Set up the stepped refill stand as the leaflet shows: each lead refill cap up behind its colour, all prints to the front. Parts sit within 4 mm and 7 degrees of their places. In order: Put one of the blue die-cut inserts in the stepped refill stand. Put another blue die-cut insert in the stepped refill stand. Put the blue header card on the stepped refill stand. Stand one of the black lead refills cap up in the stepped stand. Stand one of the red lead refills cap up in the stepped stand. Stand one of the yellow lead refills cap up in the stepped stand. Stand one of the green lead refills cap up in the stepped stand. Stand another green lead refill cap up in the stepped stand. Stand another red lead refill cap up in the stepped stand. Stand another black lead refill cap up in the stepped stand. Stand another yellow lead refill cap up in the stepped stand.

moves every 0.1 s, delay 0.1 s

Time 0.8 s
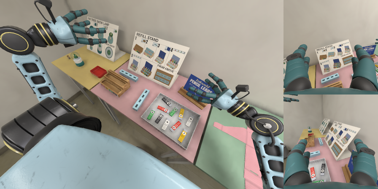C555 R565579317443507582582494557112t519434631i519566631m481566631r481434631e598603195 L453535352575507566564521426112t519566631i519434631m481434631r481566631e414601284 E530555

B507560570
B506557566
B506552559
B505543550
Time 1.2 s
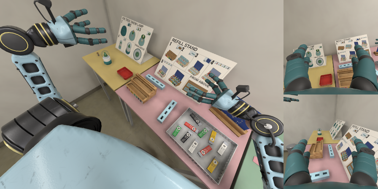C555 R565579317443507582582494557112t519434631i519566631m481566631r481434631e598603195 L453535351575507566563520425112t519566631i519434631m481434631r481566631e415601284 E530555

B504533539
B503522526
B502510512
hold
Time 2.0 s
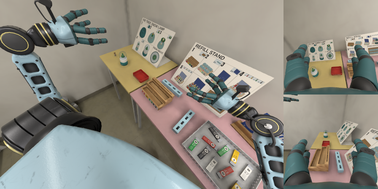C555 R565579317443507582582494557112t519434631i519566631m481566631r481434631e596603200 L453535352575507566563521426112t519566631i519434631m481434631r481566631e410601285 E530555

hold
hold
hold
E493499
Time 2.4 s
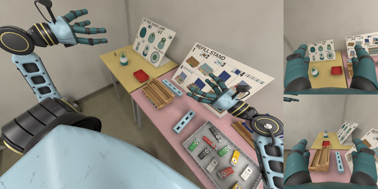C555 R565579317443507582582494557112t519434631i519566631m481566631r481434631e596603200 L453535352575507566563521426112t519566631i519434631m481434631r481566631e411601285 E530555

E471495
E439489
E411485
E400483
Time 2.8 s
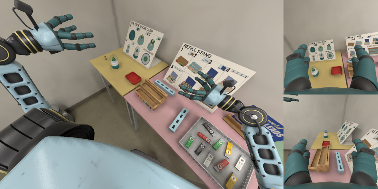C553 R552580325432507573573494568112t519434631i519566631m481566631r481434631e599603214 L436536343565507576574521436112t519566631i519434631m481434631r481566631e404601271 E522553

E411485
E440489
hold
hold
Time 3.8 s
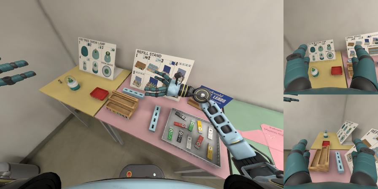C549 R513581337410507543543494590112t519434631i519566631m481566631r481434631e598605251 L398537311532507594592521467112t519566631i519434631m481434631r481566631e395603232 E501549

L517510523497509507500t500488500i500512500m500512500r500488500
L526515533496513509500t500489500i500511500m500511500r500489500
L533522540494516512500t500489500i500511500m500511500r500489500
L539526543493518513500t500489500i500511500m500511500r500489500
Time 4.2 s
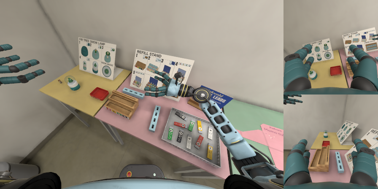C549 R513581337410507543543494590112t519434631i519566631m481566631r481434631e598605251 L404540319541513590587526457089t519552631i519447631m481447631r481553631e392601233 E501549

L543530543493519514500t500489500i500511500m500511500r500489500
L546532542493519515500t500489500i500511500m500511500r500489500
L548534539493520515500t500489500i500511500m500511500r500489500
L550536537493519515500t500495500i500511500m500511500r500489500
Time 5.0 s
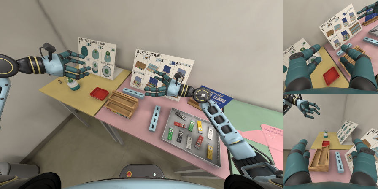C549 R513581337410507543543494590112t519434631i519566631m481566631r481434631e598605251 L434562344565543563550539422048t519532631i519467631m481467631r481533631e381583247 E501549

L544539527493515519500
L544538526493514520500t500502501
L544538525493513521500t500501501i500498501m500498501r500502501
L543538524494512522500
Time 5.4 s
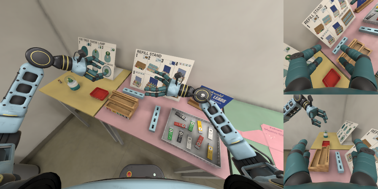C549 R513581337410507543543494590112t519434631i519566631m481566631r481434631e598605250 L447575353564560548528540413045t519531631i519469630m481469630r481531630e386580263 E501549

L543539522494512523500
L543540521494511523500
L544542519495511523500
L544544518496511523500
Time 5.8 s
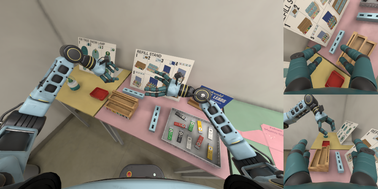C549 R512581336410507543543494590112t519434631i519566631m481566631r481434631e598605250 L460589360553577535507537407047t519531631i519468631m481468631r481532631e397579278 E501549

L543548516496511523500
L542551515497511524500
L540554513498511524500
L537556512500511523500
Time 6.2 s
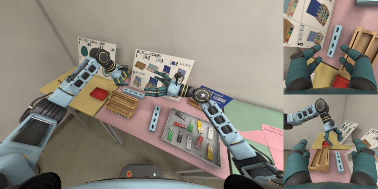C549 R512581336410507543543494590112t519434631i519566631m481566631r481434631e598605250 L473605366536590525486532406047t519531631i519468631m481468631r481531631e412577289 E501549

L532556510501512522500
L527552508502511520500
L520542505502510517500
L513530503502507512500
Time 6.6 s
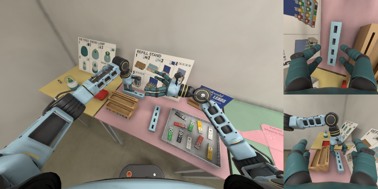C549 R512581336410507543543494590112t519434631i519566631m481566631r481434631e597605250 L483622370517596521468526409047t519531631i519468631m481468631r481531631e428577295 E501549

L507518501502504508500
L503508500501502504500
hold
hold
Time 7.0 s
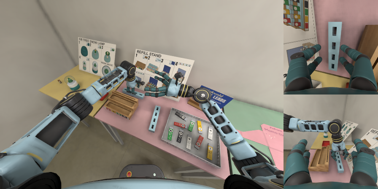C549 R512581336410507543543494590112t519434631i519566631m481566631r481434631e597605250 L485629370509597522461524411047t519531631i519468631m481468631r481531631e435577296 E501549

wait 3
L499499498
L499499497
hold
hold
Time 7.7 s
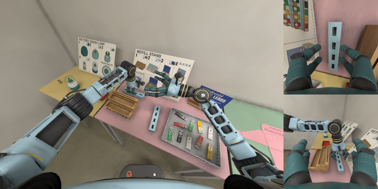C549 R512581336410507543543494590112t519434631i519566631m481566631r481434631e597605250 L485629370509597522461524411047t519531631i519468631m481468631r481531631e435577296 E501549

hold
L501504497
L503509496501500499500
L504516496
L503521496
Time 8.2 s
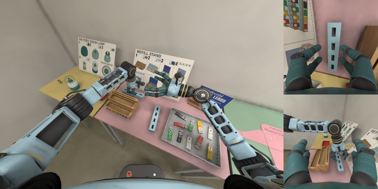C549 R512581336410507543543494590112t519434631i519566631m481566631r481434631e597605250 L486630370509597522461524411047t519531631i519468631m481468631r481531631e435578295 E501549

L501522497
L500521498
L500516498
L499510499
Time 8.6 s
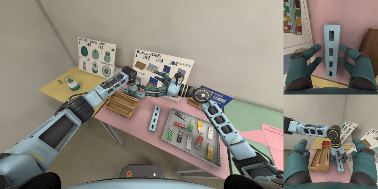C549 R512581336410507543543494590112t519434631i519566631m481566631r481434631e597605250 L487636369510597523461525411047t519531631i519468631m481468631r481531631e436580294 E501549

hold
hold
hold
Lt500494500i500506500m500506500r500494500
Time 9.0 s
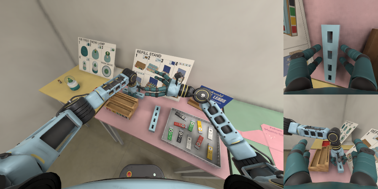C549 R512581336410507543543494590112t519434631i519566631m481566631r481434631e597605250 L487639369510597523461525411047t519531631i519468631m481468631r481531631e437581294 E501549

Lt500498499i500503499m500503499r500497499
Lt500496499i500506499m500506499r500494499
Lt500495500i500506500m500506500r500494500
Lt500496500i500505500m500505500r500495500
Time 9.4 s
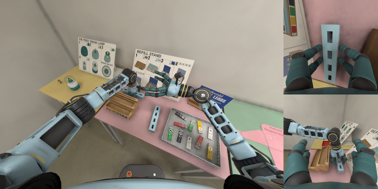C549 R512581336410507543543494590112t519434631i519566631m481566631r481434631e597605250 L487639369510597523461525411038t519527630i519473631m481473631r481527631e437581294 E501549

Lt500496500i500501500m500501500r500501500
Lt500498500i500504499m500504499r500496499
Li500505499m500505499r500495499
hold
Lt500498499
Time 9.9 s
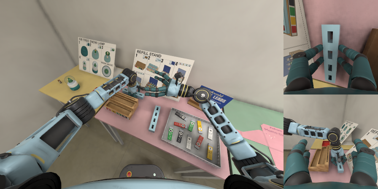C549 R512581336410507543543494590112t519434631i519566631m481566631r481434631e597605250 L487639369510597523461525411034t519525631i519475631m481475631r481525631e437581294 E501549

hold
hold
R499502498499500502500t500512500i500488500m500488500r500512500 L500496499
R498506496498500506500 L499491498
R497512493495500511500t500511500i500489500m500489500r500511500 L497479497499500499500
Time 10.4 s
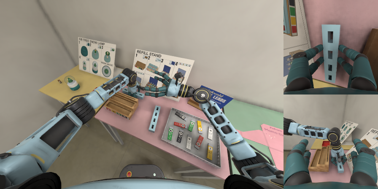C549 R512582336410506543543495590104t519440632i519561632m481561632r481439632e597605250 L487639369510597523461525411034t519525631i519475631m481475631r481525631e437581294 E501549

R496517491493501516500t500510499i500490499m500490499r500510499 L494468494497499498500
R498521490491502519500t500511500i500490500m500490500r500510500 L490456490496498497500e482486504
R500523491490504521500t500511500i500489500m500489500r500511500 L485447485494497496500e476484504
R503524492489506522500t500512500i500489500m500489500r500511500 L479443479494498495500
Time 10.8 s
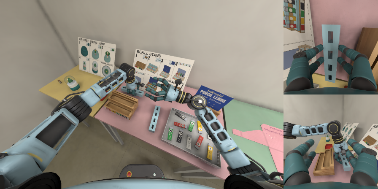C549 R512587334410494544543510590078t519454631i519548631m481548631r481452631e593610243 L485629367512597520463523410034t519526631i519475631m481475631r481525631e433579294 E501549

R505524494488507521500t500511500i500489500m500489500r500511500 L474444474493499494500
R506523495487508520500t500512500i500489500m500489500r500511500 L469450466493500494500
R507522497486508520500t500512500i500489500m500489500r500511500 L464458460493501494500
R507519499485509519500t500511500i500488500m500488500r500512500 L461467454494501494500
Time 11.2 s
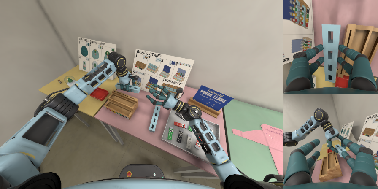C549 R514594333417481552545532584052t519468631i519536631m481536631r481464631e584615233 L477612359518597514465520408034t519526631i519475631m481475631r481525631e422576294 E501549

R506517501484509518500t500506500i500489500m500489500r500511500 L460477450494501493500
R504514503483508518500t500504500i500494500m500494500r500506500 L463491449494501492500
R503511504482507518500i500498499m500498499r500502499 L469506451495502490500
R501508506482506517500t500506499i500492498m500492498r500508498 L478524457496503488500
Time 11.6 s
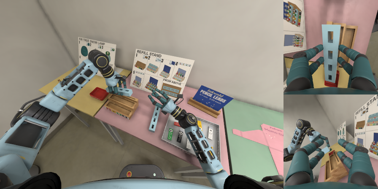C549 R516599334427475563543555572033t519476631i519525632m481525632r481475632e577618225 L466605344526596510466518408034t519526631i519475631m481475631r481525631e406578286 E501549

R499505507481506517500t500501500i500498500m500498500r500502500 L487536464498503487500
R497502508481505517500t500499500r500501500 L494537474499503489500
R495499508481504517500 L498530483500502491500
R492497508481504517500 L500519490
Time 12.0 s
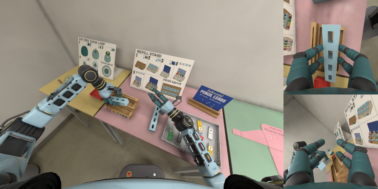C549 R516601337435476572534576556029t519478631i519523631m481523631r481478631e574618223 L462615334538592507466521409034t519526631i519475631m481475631r481525631e395584273 E501549

R490496507481504516500
R488495506481504516500
R487495503480505516500
R487498501480506515500e538484534
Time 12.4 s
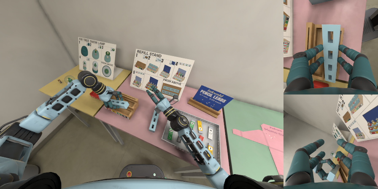C549 R512600339443481580521591537030t519477631i519523631m481523631r481477631e579617227 L462619332542591507466523409034t519526631i519475631m481475631r481525631e393585269 E501549

R486502497479507513500e530485533
R485507494478508511500
R483511490478509509500
R480514486477510507500
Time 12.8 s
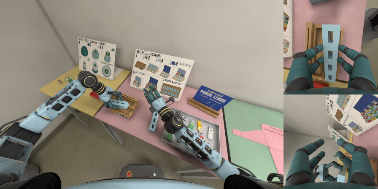C549 R508600339452492587508599514030t519477631i519523631m481523631r481477631e589613237 L462619332542591507466522409034t519526631i519475631m481475631r481525631e393585269 E501549

R476516483477510506500
R473515481477511505500
R471514480477511505500
R469511479478511505500
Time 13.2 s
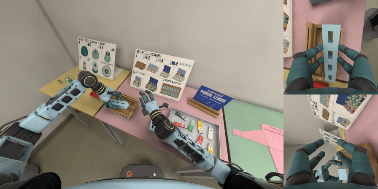C549 R501606334462511592501599488030t519477631i519523631m481523631r481477631e584615240 L462619332542591507466522409034t519526631i519475631m481475631r481525631e393585269 E501549

R469508480478512506500
R470505481479512506500
R473502483480511506500
R479500486484509505500
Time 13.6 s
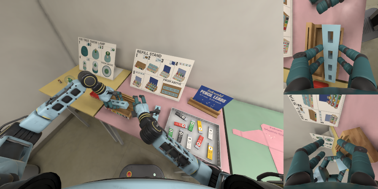C549 R491609329473531591492594466030t519477631i519523631m481523631r481477631e569619240 L462619332542591507466522409034t519526631i519475631m481475631r481525631e393585269 E501549

R485499489488506504500
R492498493493504503500
hold
R500499498
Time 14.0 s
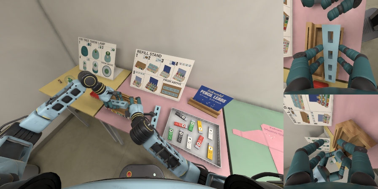C549 R487609325477541588485588455030t519477631i519523631m481523631r481477631e557620239 L462619332542591507466522409034t519526631i519475631m481475631r481525631e394585269 E501549

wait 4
R502499499 L502499499
hold
hold
hold
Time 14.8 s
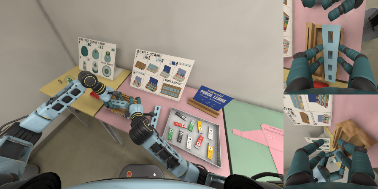C549 R487609325478542588485588454030t519477631i519523631m481523631r481477631e556620239 L462619332542591507466522409034t519526631i519475631m481475631r481525631e393585269 E501549

hold
R500501499e497500497 L501500499
R500503499 L501502500
R499505499 L501504500
R499505500499500500500 L502505500
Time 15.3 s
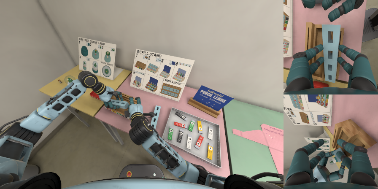C549 R486610325478542588485588454030t519477631i519523631m481523631r481477631e556620238 L462619332542591507466522409034t519526631i519475631m481475631r481525631e394586269 E501549

R498505500 L502507500499501501500
R498505500 L501508500
R498505500 L500510500
R499505500 L499510500
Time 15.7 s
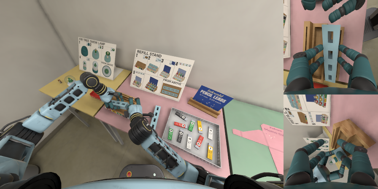C549 R485612326478543588485587454030t519477631i519523631m481523631r481477631e555620238 L462622332541591505465521409034t519526631i519475631m481475631r481525631e394586269 E501549

R499505500 L499509499
R498505500 L500506499
R497504500
R495502501
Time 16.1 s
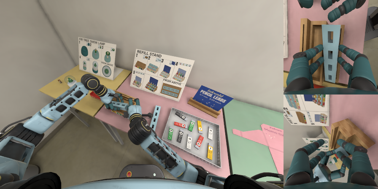C549 R485614326478543588485587454030t519477631i519523631m481523631r481477631e555620238 L462625333541591505465521409034t519526631i519475631m481475631r481525631e394587269 E501549

R496500501 L501500499
hold
hold
Rm500501500
